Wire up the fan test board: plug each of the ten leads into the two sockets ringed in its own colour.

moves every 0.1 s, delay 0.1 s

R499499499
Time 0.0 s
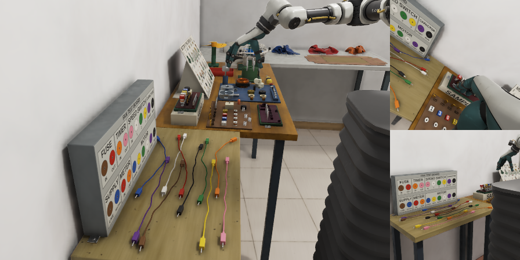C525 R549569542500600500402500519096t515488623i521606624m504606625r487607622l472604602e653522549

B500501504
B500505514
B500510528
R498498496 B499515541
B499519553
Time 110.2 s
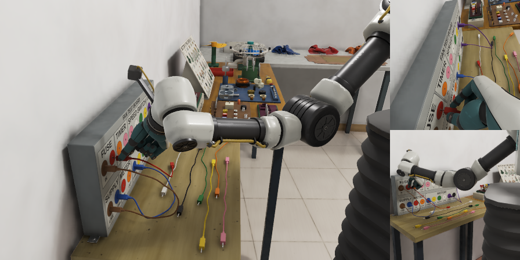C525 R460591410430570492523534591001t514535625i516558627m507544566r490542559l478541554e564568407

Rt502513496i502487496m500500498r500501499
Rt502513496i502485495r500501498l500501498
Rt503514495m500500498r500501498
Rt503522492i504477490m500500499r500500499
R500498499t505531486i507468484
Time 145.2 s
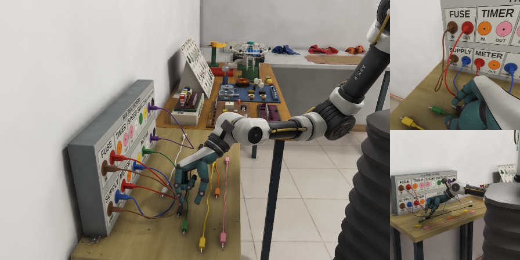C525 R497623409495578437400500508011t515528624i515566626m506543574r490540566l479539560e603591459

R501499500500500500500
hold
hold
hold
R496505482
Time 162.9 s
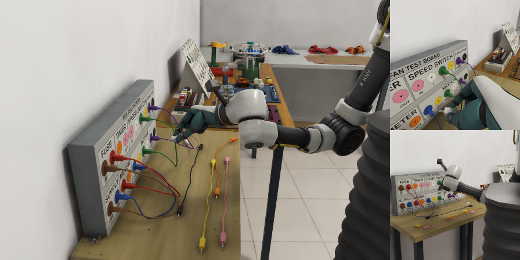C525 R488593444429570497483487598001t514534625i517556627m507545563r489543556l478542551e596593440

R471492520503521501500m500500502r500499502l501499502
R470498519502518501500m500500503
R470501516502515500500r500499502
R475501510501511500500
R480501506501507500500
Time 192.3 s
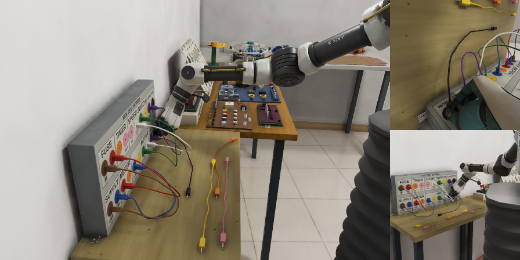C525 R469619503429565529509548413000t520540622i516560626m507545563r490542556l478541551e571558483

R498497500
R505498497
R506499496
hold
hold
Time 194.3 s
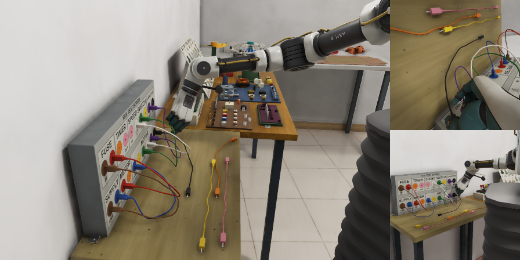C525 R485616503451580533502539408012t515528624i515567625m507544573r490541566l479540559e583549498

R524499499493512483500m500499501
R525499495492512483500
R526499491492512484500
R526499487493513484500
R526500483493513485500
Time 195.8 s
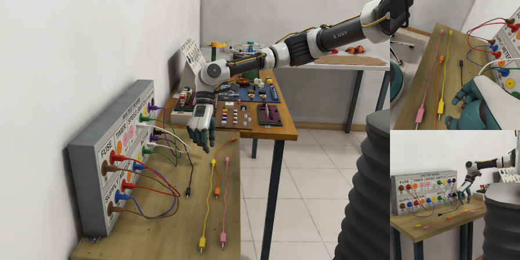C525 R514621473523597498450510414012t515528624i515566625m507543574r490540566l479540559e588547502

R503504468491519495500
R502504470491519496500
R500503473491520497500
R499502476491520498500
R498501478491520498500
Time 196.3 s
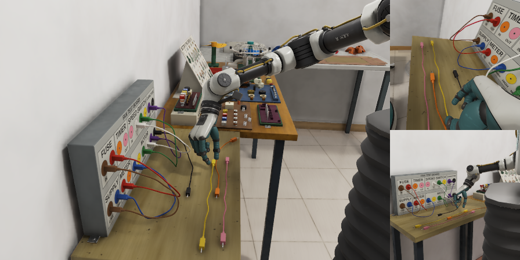C525 R514624459525594476426502433012t515528624i515566625m507543574r490540566l479540559e592549503

R497501480491519498500
R495500482491520498500
R493499485491520499500
R492498487491520499500
R490497491492520499500
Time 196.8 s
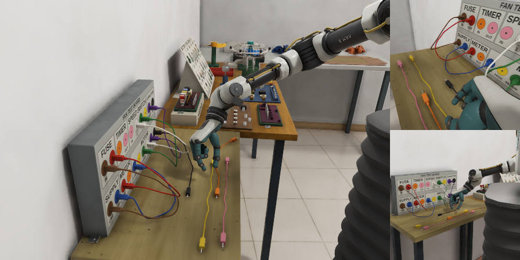C525 R511624451516588455409496460012t515528624i515566625m507543574r490540566l479540559e596551503

R488495492492520499500
R487495494491520499500
R486495495490519499500
R485496495490519498500
R485497494489519498500
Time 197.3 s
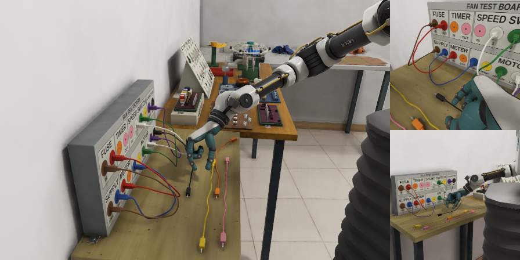C525 R504622448501580440401495490012t515528624i515566625m507543574r490540566l479540559e600557501

R488502492488518496500
R492506491489516496500
R495505492492510497500
hold
hold
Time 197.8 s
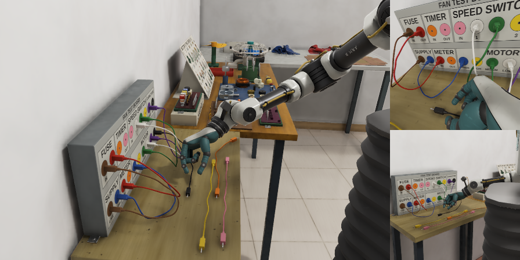C525 R500624445491570430401499512012t515528624i515566625m507543574r490540566l479540559e603566495

hold
R496506483
R491512468501499499500
R491516466
R494516478
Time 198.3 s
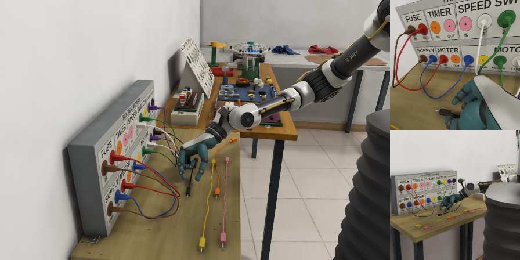C525 R497627436492571430401500511012t515528624i515566625m507543574r490540566l479540559e602576485

R498515492
R500512498
hold
R501501499
hold
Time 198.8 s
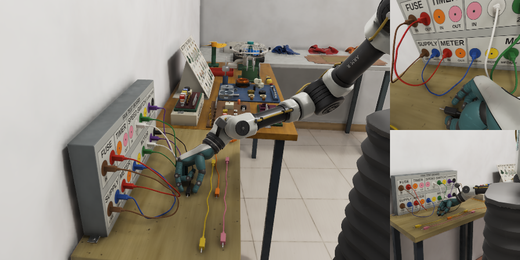C525 R497632435492571430401500511012t515528624i515566625m507543574r490540566l479540559e602579480

hold
Rt500505500i500495500
hold
Ri500495500
Rt499504500i500495500
Rt499504500i500495500
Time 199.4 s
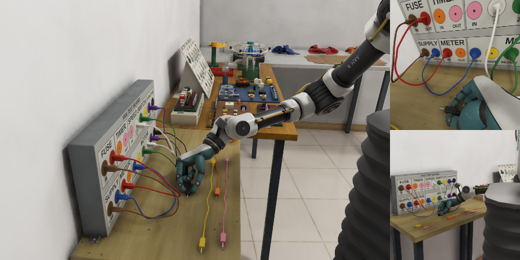C525 R497633434492571430401500511004t516533624i515560626m507543574r490540566l479540559e602580480

Rt499504500i501494500
Rt499502499i500497499
Rt499507498i501492498m500500499r500500499
Rt500512496i502488496m500500497r500500497l500500497
Rt500509498i502492498
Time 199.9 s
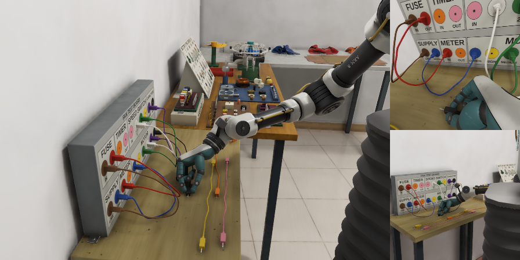C525 R497633434493571430401500511001t516534625i516557626m507543573r490540565l479540558e602579480

R500498500t500507498i501494498m500500497r500500497
R501492500500503500500m500500497r500500497l501501498
R501486500500507499500m500500497l501501498
R503481498500512499500i501493498m500500497r500501498
R505481498500516500500
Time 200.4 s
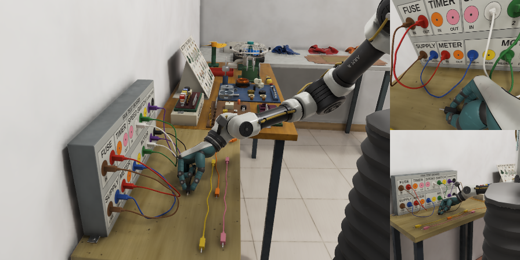C525 R497629435488571431402501519001t516535625i516557626m507544568r490540560l479541555e605580481

R509483499500518500500t500508498r500501499l500500499
R512485501501519500500t500509498i501491497m500501499r500501499
R516486506501521500500t500510497i501490496m500501498r500501498l500500498
R519485512501522501500t501511497i502489496m500501498l500501498
R522484518501522501500t501512496i502488496m500500497r500501498
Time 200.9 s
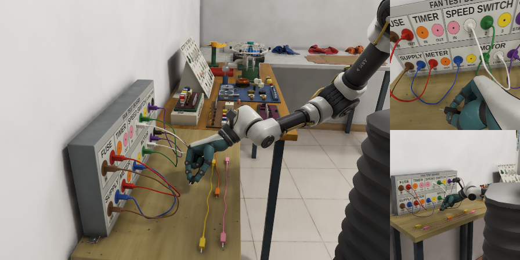C525 R502622437467572439412501548001t515535625i516557626m507545565r490542558l478541553e616582480

R523482522501521501500t501513496i502487496r499501498l500501499
R522480526501522501500m500500498
R519479529501521501500l500500499
R515479531501522501500r500501499
R511479533501521501500
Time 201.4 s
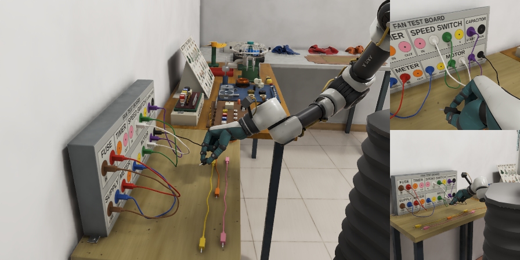C525 R511614451448573455434499575001t515535625i516557626m507545563r490543556l478542551e624574490

R506480534500522502500
R501481536501521502500
R496482538501522502500
R491484540501522501500
R484486543500522501500
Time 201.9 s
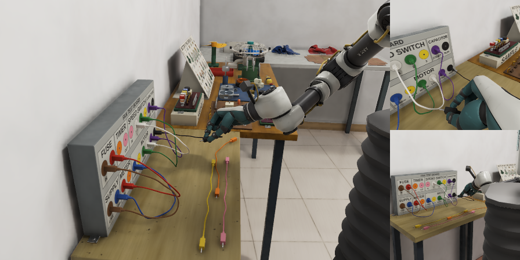C525 R512605469433571477464497593001t515535625i516557626m507545563r490543556l478542551e618562501

R479487545499522502500
R473487545498520502500
R469485545497520502500t501511497i502488496
R465482542495518500500t501510497i502489496
R463480538492517500500t501511497i502488496
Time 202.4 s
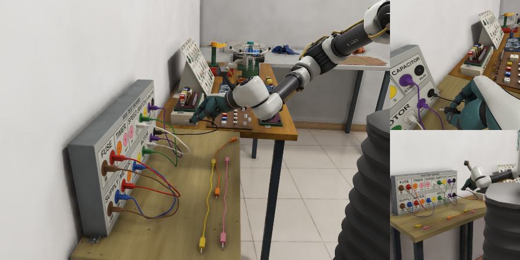C525 R499599491427569496495500600001t515535625i516557626m507545563r490543556l478542551e604552505

R462477532491514499500t501513496i502487495
R462477527490512499500
R465481519492509499500
R469488512493508500500
R476496502496505499500
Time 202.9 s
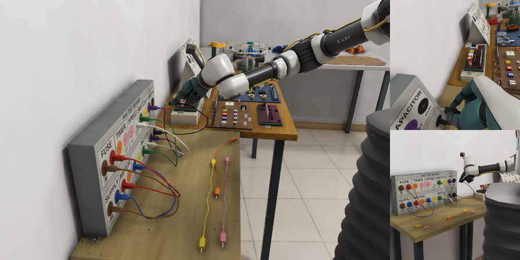C525 R482591504428569500514515598001t515535625i516557626m507545563r490543556l478542551e591555499

R481500495497503498500
R490501493
R496500496500501500500t501510497i502491497
Rt501507498i501494498m500500501r500499501l501500501
Rm500500502r500499502l501499502
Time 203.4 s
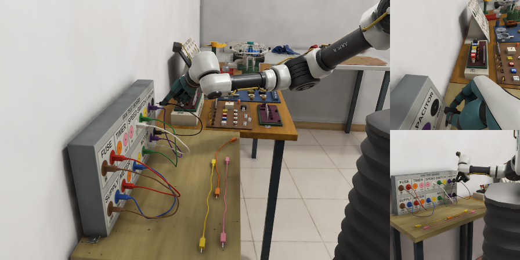C525 R477591503429570500517517597001t515535625i516557626m507545563r490543556l478542551e586564490

Ri501493498m500499503r500499502
hold
hold
R497498499500501498500
R494498500499501497500
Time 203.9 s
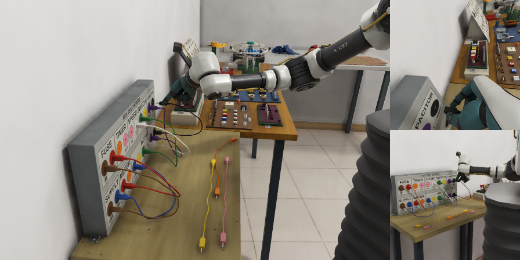C525 R477591503429571500517517597001t515535625i516558626m507544566r490542558l479541553e586564489

R492498499499501497500
R494498500
R494498499
R495498500
hold
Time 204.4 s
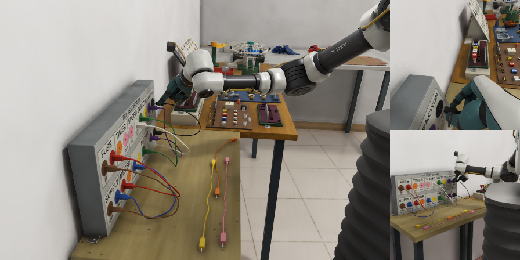C525 R473592503431573500519517597001t515535625i516558626m507544566r490542558l479541553e581566484

Ri501491497m500500501r500500501l500500501
Rt501508498i501490497
Rt501509497i502489496m500501499r500500499l500500499
Rt501510497i502488496m500501498r500501498l500501498
Rt502518494i503481493l500500499
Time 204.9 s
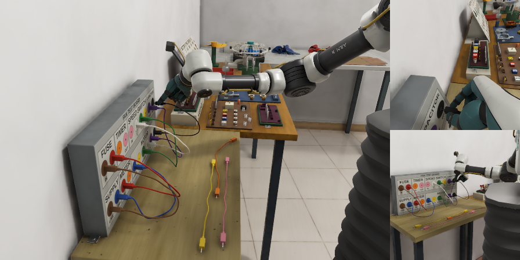C525 R473591503431573500519517597001t515535625i516557626m507545565r490542558l478541552e581566484

Rt503528489i505473487
R498498498500501500500t504530487i506470485m500500499l501500500
R495498498500504499500r500500499
R492498497500507499500i506470484m500500498l500501499
R490498496500508499500
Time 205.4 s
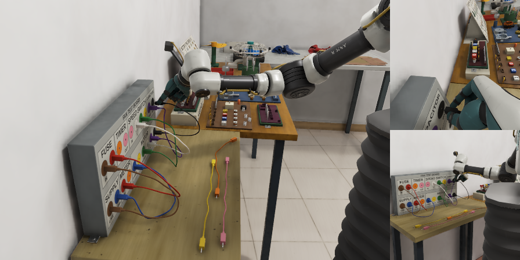C525 R472591503432573503523517596000t514536624i516557626m507545564r490543557l478541552e578567480

R490499496500508499500
R489498496500507499500
R488499497500507499500
R486499496500506500500
R485500496500505500500
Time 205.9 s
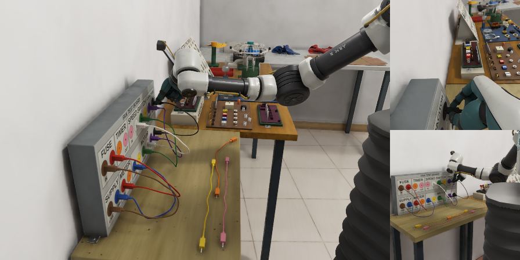C525 R470591503435575512535517592000t511538624i516558626m507545563r490543556l478542551e570568470

R486499495500505500500
R487499495500504500500
hold
hold
hold
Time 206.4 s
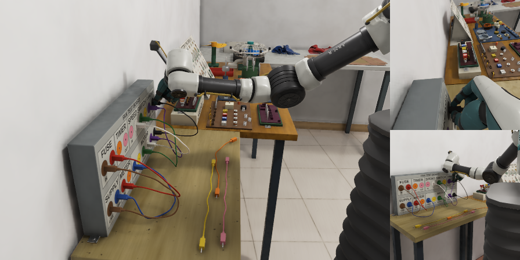C525 R468591503437576516542516589000t507542622i515560626m507545563r490543556l478542551e565567464

R500500499
R507501500
R508501500
Rt508525488i506468484
hold
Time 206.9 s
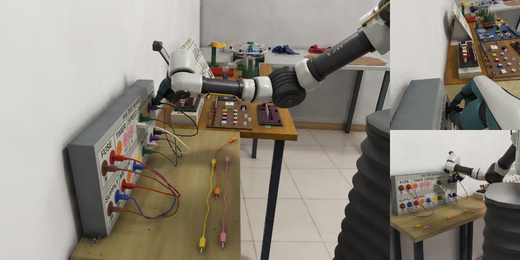C525 R469591503436575515540516590000t510540623i516559626m507545563r490543556l478542551e569568468

hold
Rt506520492i504476490
Rt502507498i501492498
Rt500499500i500501500
R505499499t500497500i500503500
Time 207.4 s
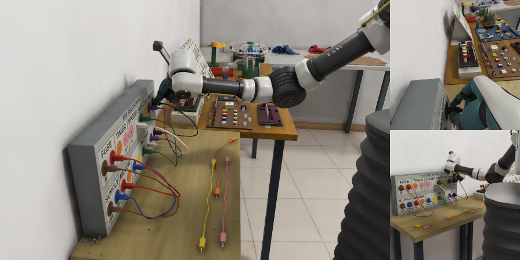C525 R470591503436575515540516590000t509538623i516560627m507545563r490543556l478542551e569569468

R509495500500499499500t500496500i500505500
R515488500501498498500t503491500i499507499m500499505r500499502l501498502
R522482499504495495500t504492501i499505499m500499504r500498506l500499502
R527481496507492492500t504495501i499502499m499499508r500498506l501498505
R527484493510489489500i500499500r500499503l500500504
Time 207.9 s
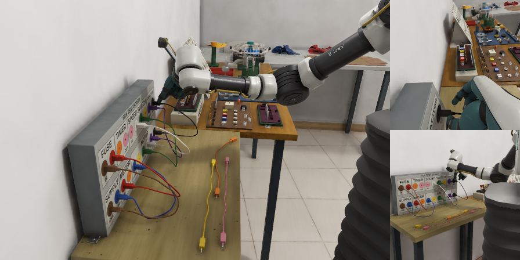C525 R477587503439578515536510593012t513528624i515567625m507543568r490541562l478540554e575568476

R524489490511487487500m499501504r500500502l500500502
R520494489511486486500t501500500m500500502r500500502l500500502
R517497488511486486500m500500502
R515499488510486487500m500500502r500500502
R515501487510486486500r500500502l500500502
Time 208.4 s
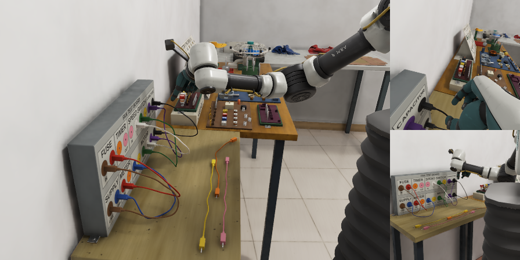C525 R487585498454587517515488598011t515528624i515566626m506543573r490540565l478540558e581570480

R514502486510486486500
R513504486510486486500m500500501l501500501
R513506485509486486500
R513508485509486486500
R513509485509486486500
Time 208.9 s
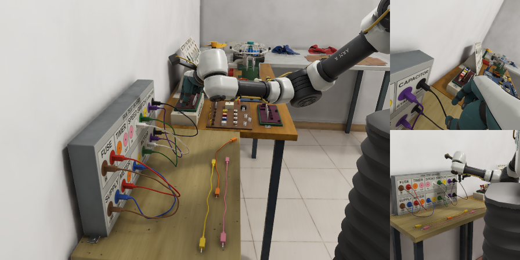C525 R493588492470593522488473595011t515528624i515566626m506543574r490540566l479540559e585574478

R513511485509486485500l500499500
R513512485509486485500
R513513484509487485500
R514514484509487485500
R514514484509487485500
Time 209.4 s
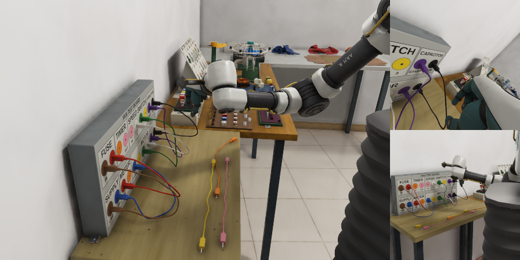C525 R500594485487594531460466585011t515528624i515566626m506543574r490540566l479539559e590580473

R514515484509487485500
R513515485509487485500
R513516485509487484500
R513517486509487484500
R513517486509488484500
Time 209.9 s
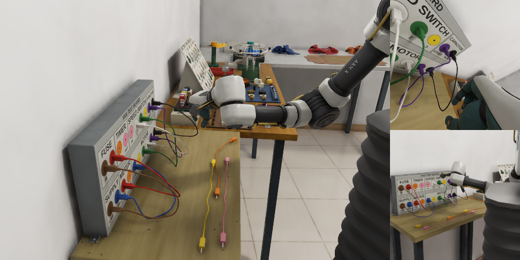C525 R506602479503590544435469569011t515528624i515566626m506543574r490540566l479539559e595586465

R513517486509488484500
R512517486509488484500
R512518487509488485500
R511519488509487484500
R510520488509487484500
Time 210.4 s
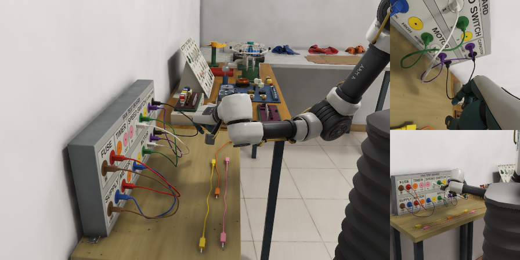C525 R512610473516580558416480550011t515528624i515566626m506543574r490540566l479539559e600591456

R508520489509487484500
R507522490509488485500
R506522492508488485500
R505521494507488487500
R503514497505492491500
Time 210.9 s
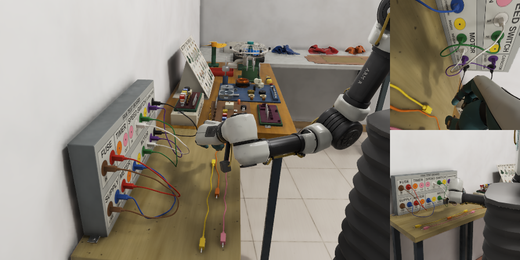C525 R515620470521566572405497530011t515528624i515566626m506543574r490540566l479539559e604593450

hold
hold
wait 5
R499499499
hold
R500498499
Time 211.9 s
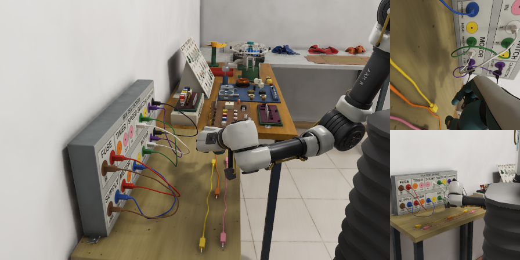C525 R515622470521564574404500528011t515528624i515566626m506543574r490540566l479539559e605594449

hold
R501499500500499500500
R503503500500496500500
R505508500500492500500
R507511500500489500500
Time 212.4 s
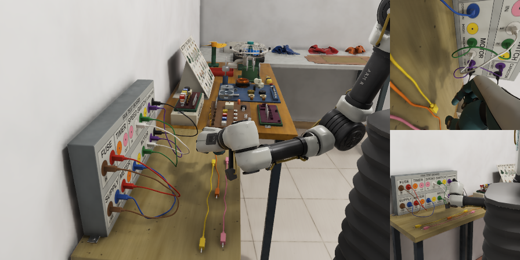C525 R516624470518564574403500523011t515528624i515566626m506543574r490540566l479539559e607594451

R507512501500489500500
R505513501500493500500
R503514501
R501514500
R500512500
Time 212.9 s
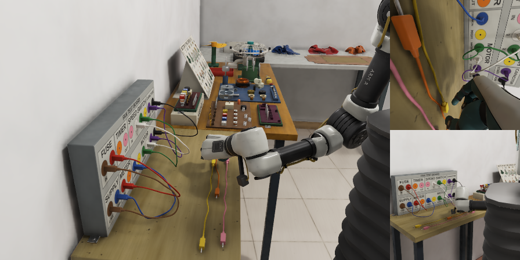C525 R518630471510564576401500513011t515528624i515566626m506543574r490540566l479539559e613594453

R500507499
hold
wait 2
R500498499t500505500i500494500
hold
Ri500494500
